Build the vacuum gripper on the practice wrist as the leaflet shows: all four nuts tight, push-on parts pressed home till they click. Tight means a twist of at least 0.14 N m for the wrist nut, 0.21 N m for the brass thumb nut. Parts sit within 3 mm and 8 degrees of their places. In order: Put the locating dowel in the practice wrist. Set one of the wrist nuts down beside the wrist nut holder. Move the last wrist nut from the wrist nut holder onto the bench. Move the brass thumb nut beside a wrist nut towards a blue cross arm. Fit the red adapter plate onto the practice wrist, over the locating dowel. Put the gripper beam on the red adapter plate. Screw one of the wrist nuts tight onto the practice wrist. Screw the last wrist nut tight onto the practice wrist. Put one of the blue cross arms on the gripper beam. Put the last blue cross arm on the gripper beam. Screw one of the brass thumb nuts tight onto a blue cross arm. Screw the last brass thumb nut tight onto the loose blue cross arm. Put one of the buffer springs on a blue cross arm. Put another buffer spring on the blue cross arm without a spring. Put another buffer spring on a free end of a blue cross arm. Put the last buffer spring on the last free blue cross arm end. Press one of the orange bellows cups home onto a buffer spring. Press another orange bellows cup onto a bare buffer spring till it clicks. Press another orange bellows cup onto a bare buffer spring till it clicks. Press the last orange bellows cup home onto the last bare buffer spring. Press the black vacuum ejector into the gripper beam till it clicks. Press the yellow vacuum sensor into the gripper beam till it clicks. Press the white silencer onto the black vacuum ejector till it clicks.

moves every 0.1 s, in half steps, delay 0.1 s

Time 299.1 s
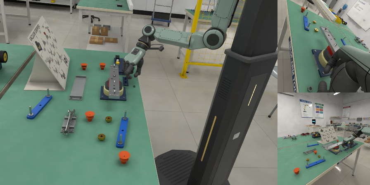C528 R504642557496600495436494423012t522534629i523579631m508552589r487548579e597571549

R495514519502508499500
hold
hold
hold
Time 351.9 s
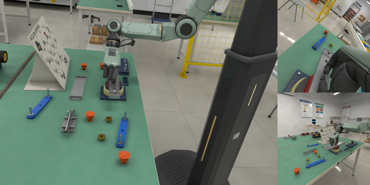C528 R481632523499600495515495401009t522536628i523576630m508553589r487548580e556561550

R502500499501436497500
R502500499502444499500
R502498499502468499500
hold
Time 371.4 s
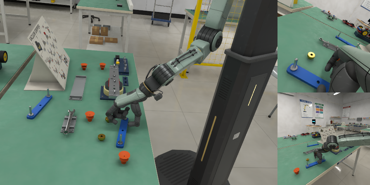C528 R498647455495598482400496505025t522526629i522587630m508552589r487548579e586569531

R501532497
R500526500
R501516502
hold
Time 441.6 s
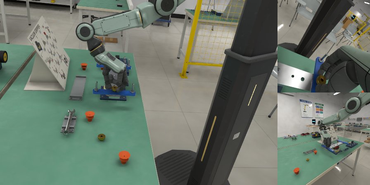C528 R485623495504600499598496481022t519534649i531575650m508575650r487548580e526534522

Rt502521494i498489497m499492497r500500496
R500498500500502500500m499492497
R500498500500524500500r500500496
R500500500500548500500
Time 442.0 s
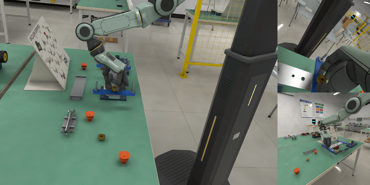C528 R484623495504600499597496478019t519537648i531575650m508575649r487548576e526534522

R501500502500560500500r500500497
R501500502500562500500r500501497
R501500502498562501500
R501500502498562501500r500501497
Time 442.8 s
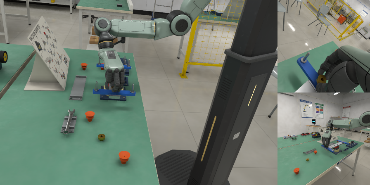C528 R485623495502600497539496408019t519537648i531575650m508575649r487550569e548556538

R502502499500562500500
R502502499500562500500
R502502499501562502500
R502502499501562502500
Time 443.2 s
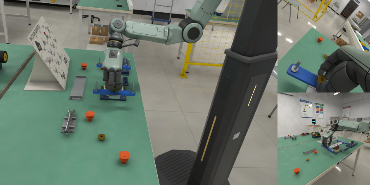C528 R485623495500600497486496401019t519537648i531575650m508575649r487552568e569566542

R502502499500562500500
R502502499500562500500
R502502499501562502500
R501502497501560502500
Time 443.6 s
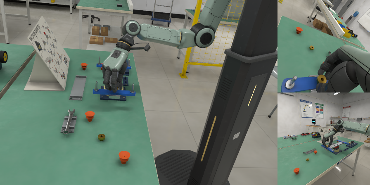C528 R485623495498600497441496419019t519537648i531574650m508575649r487552568e583569544

R501502497500556500500
R502504499500554500500
R502504499503552501500
R501504497503550501500
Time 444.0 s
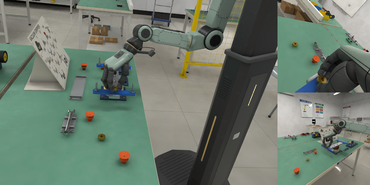C528 R485623495497600497416496446019t518537648i531574650m508575649r487552568e590570544

R500504500502550499500
R500504500502550499500
R499504498502550499500t504519494i498489496r499500499
R500504500502552499500
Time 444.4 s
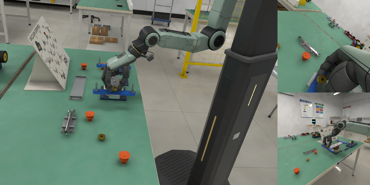C528 R485623495496600499402496482018t518537648i531574650m508575649r487552568e593570544

R500504500502554499500
R500504500502558499500
R499504498502560499500
R501504497503562498500
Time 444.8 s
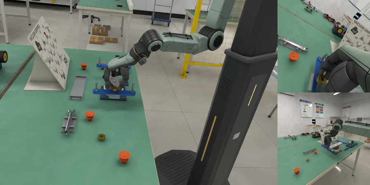C528 R485623495496600500405496530018t519537648i531574650m508574649r486551567e588570539

R499504498503562498500
R500504500502562499500
R500502500501564497500
R499502498501564497500
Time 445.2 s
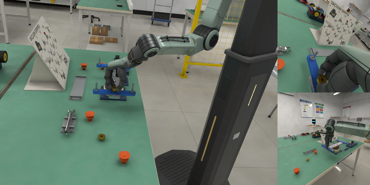C528 R485623494496600502426496567018t519537648i532574650m508575649r486551567e581568532

R500502500502562496500
R500502500502562496500
R500502500501564497500
R500502500501564497500t505519495
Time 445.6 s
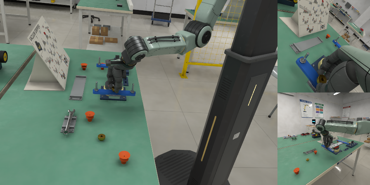C528 R485623494498600503471496596018t519537648i532574650m508575649r486551567e565560519

R500502500501562497500
R500500500501554497500
R500500500501530497500
hold
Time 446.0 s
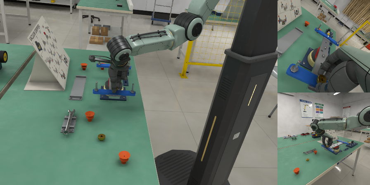C528 R485624494500600504507496600018t520537649i532574650m508575649r486551567e555553513

Rt503516495i497490497m500494498
Rt503518495i497488497m500493498
Rt502512497i498492498m500496499
Rt500503499i500498499m500499499
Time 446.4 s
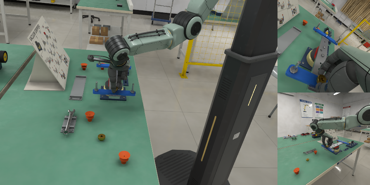C528 R485623494501600504508496600019t520537649i531575650m508574649r486551567e553552512

R500502500t500499500i501500500m500501500
hold
R500502500498490501500i500501500m500501500
R500502500498468501500t500499500m500502500
R500500500500448500500t500497500i500504499m500504500
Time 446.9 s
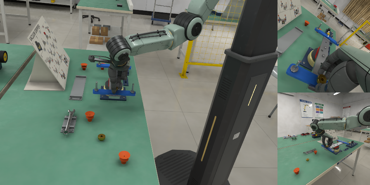C528 R485624494500600504502496600022t520535649i532577651m508576649r486551567e554553513

R503500501500440500500t500493500i500507499m500508500r500498505
R503500501498438501500t499495500i499506500r500499506
R503500501499436503500i499503500m500503500r500500508
R501500502499436503500r501499507
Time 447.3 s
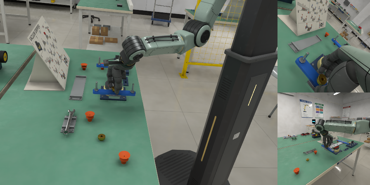C528 R485624494499600503451497587035t520529649i531583650m508584649r486550573e570563523

R501502502499438503500m501499500
R501502502498438501500r501498504
R501500502498438501500r500499502
R501500502499438503500t500501500
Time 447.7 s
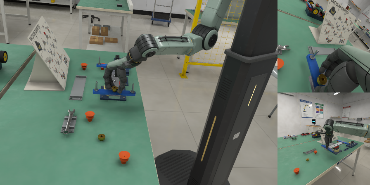C528 R485624494498600503420497560035t519529649i531583650m508583649r487548579e579567531

R501500502499436503500
R499500503498438501500
R498500501498440501500
R500500500498444501500
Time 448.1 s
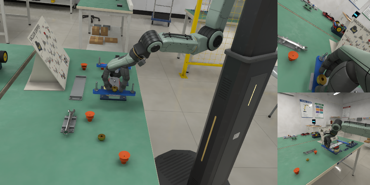C528 R485624495497600502401496510034t519530649i531583650m509583649r487548579e590570541

R501500502498446501500
R498500501496448500500
R498500501497450499500
R498498501498450501500
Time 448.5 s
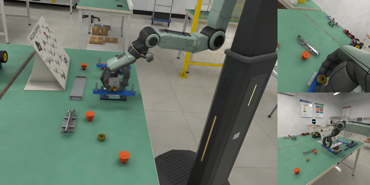C528 R485624495497600500405497470034t519530649i531583650m509583649r487548579e592570544

R500500500498450501500
R500500500498450501500
R498498501497450499500
R499500503499446498500
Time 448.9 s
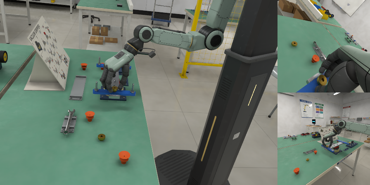C528 R485624495496600498420496440034t519530649i531583650m509583649r487548579e591570544

R498500501500442500500
R498500501500440500500
R498500501499438498500
R498500501499438498500
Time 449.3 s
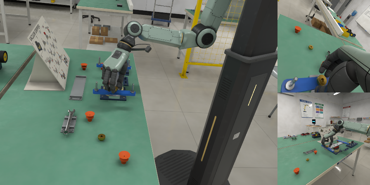C528 R485624495498600497460496408034t519530649i531583650m509583649r487548579e578568543

R498498501499438498500
R499498503501438497500
R498500501502438499500
R498500501502438499500
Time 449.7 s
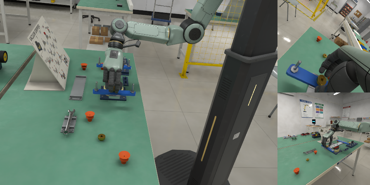C528 R485624495499600496501496400034t519530649i531583650m509583649r487548579e566565542

R500498500501438497500
R499498498501438497500
R499500498502436499500
R500500500502438499500
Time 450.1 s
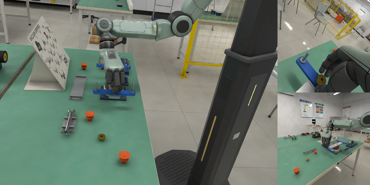C528 R485624495501600496547496412034t519530649i531583650m509583649r487548579e550557538

R500498500502438499500
R499498498502438499500
R499498498502438499500
R499498498502438499500
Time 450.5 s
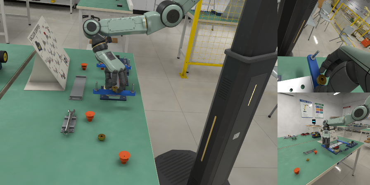C528 R484624495503600497583496444034t519530649i531583650m509583649r487548579e536546531

R501498497500438500500
R502498499500452500500
R500498500503478501500
R501498502
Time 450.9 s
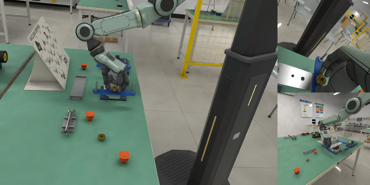C528 R484624494504600498598496481034t519530649i531583650m509583649r487548579e526534523

hold
hold
hold
Rt500504500i500497500m500497500
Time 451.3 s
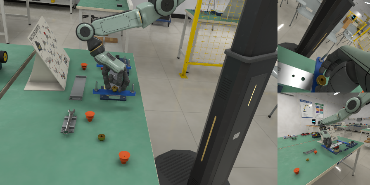C528 R485624495503600499598496481034t519530649i531583650m509583649r487548579e526534522

Rt500505500i500496500m500496500
R500500500t500505500i500496500m500496500
Rt500505500i500496500m500496500
Rt500504500i500496500m500496500
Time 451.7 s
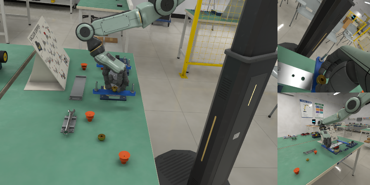C528 R484624495503600499598496481025t520535649i531579650m508579649r487548579e525533522

Rt500499500i500496501m500496501
Ri500501500m500499500
Rt500508498i499497499m499498499r500500499
Rt501516496i499494498m499495497r500500497
Rt501518495i499492498m499493497r500500496
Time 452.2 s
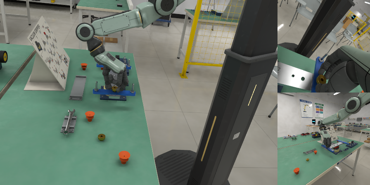C528 R484624495503600499598497481022t520536649i531577650m508576650r487548579e525533522

R500500500500514500500
R500500500500540500500t501516495i499492497m500493497r500500497
R501500502500556500500r500500497
R501500502500562500500t502518495i498491497m500492497r500500497
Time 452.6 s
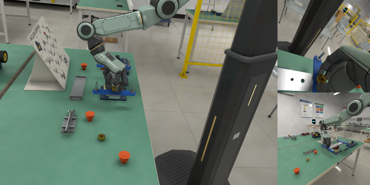C528 R484624495503600499590497456019t519538648i531576649m508576649r487548574e530541527

R501500502500562500500r500501497
R503500501498562501500r500501497
R503500501498562501500r500501497
R502500499498562501500
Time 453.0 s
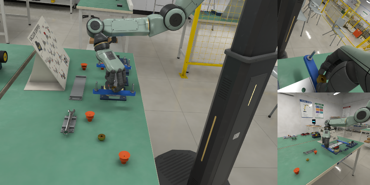C528 R484624495502600498564497423019t519538648i531576649m508575649r487549571e540550534

R502500499500562500500r500501498
R502500499500562500500
R502500499498562501500
R502500499498562501500r500502499
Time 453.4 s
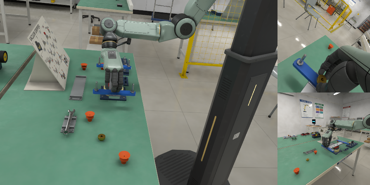C528 R485624495501600497521497402019t519537649i531576649m508575649r487550568e555560540

R502502499500562500500
R502502499500562500500
R502502499501562502500
R501502497501562502500
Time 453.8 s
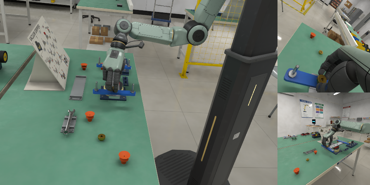C528 R485624495500600496473496404019t519537649i531576649m508575649r487552567e571566543

R501502497501562502500
R501502497501562502500
R501502497501558502500
R501502497501554502500
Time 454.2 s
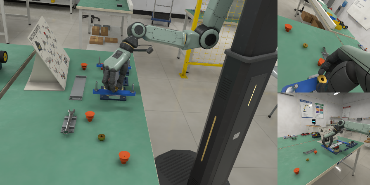C528 R485624495498600497428496431019t518537649i531576649m508575649r487552567e587570544

R499504498501552502500
R499504498503552501500
R499504498503550501500
R499504498503550501500
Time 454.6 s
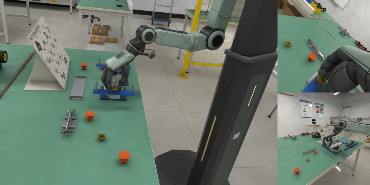C528 R485623495497600498408496460019t518537649i531576649m508575649r487552567e592570544

R499504498502550499500
R499504498502550499500
R499504498503552501500
R499504498503556501500
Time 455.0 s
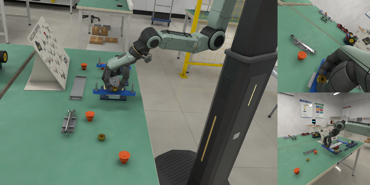C528 R485623495496600499400496503019t518537649i531576649m508575649r487552567e592570542

R499504498502560499500
R499504498503560498500
R499504498503562498500t504519494
R499504498503562498500
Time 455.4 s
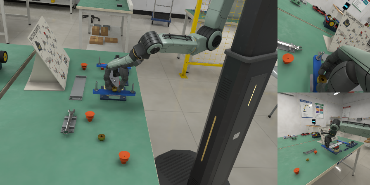C528 R485624494496600500410496542019t518538649i531576649m508575649r487552567e587569538

R499502498503562498500
R499502498503562498500
R497502499503564498500
R497502499503564498500
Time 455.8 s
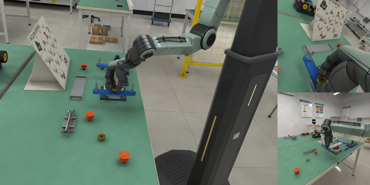C528 R485624494497600502440497580019t519538648i531576649m508575649r487552567e576566528

R500502500502562496500
R498502501502562496500
R498502501502562496500
R498500501501560497500
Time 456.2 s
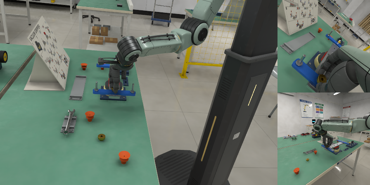C528 R485624494499600503490497599019t520538648i531576649m508575649r487552567e559556515

R500500500501540497500
R501500502502516499500
R501500502
hold
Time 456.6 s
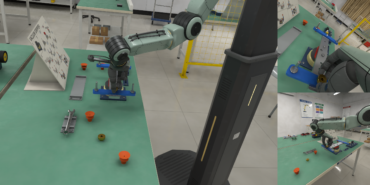C528 R485624494500600504509496600019t520538648i531576649m508575649r487552567e554553512

Rt502516495i499492498m500494498
Rt500507498i499497499m500498499
Rt499500500i500501500m500501500
R501502502499498498500t500499500
R500502500499496498500i500501500m500501500
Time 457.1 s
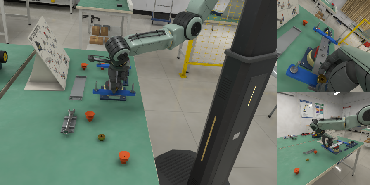C528 R485624494500600503508496600022t520536649i531577650m508576649r487552567e554552512

R500500500500478500500t500499500i500501500m500501500
R500500500500454500500t500499500i500502500m500503500
R503500501500442500500t500494500i500505500m500506500r500499502
R503500501499438503500t500493500m500506500r500497507
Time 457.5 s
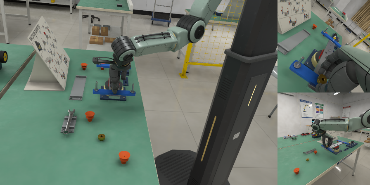C528 R485624494500600504479497598027t520534649i531580650m508580649r487552568e562558517

R503500501499436503500t500496500i500502500m500503500r500497508
R501502502501436502500r500498508
R501502502498438501500r500499506
R501500502498438501500
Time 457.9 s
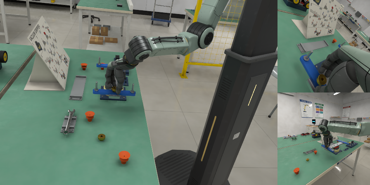C528 R485624494499600504440496580034t519529649i531582650m508583649r487549577e572564524

R501500502499438503500i500501500m500500501
R500500500498438501500
R500500500498438501500
R500500500497438502500
